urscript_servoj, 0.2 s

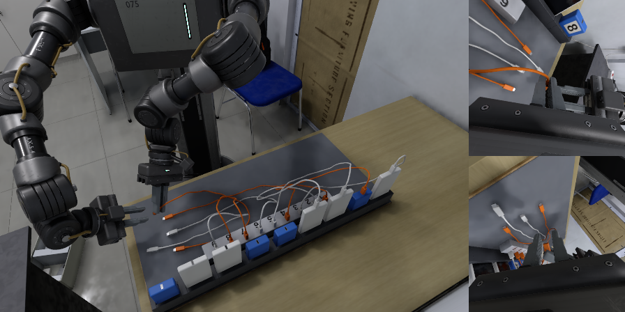R joints 83 8 -121 44 -56 66 35, 560 -79 867, -48 58 -66, -88 -33 35, 20. L joints 95 -6 -123 102 -58 -43 61, 553 -28 883, 65 -16 -75, 49 -66 57, 7. Torso joints 746. Base. Camera 975 181 1529, -68 0 -74, 5 100 -5
servoj([1.4551, 0.1334, -2.1054, 0.7727, -0.9788, 1.1471, 0.6164]) # right
rq_move(209) # right
servoj([1.6541, -0.0992, -2.1425, 1.7715, -1.0095, -0.7557, 1.0573]) # left
rq_move(239) # left
set_torso([0.746])
set_base([0.000, 0.000, 0.0000])

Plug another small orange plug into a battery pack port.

servoj([1.4966, 0.1728, -2.0227, 0.9195, -1.0366, 0.9182, 0.6380]) # right
servoj([1.7586, -0.0628, -2.1435, 1.7885, -1.0587, -0.6471, 0.9950]) # left
rq_move(255) # left
set_base([0.000, 0.000, 0.0001])
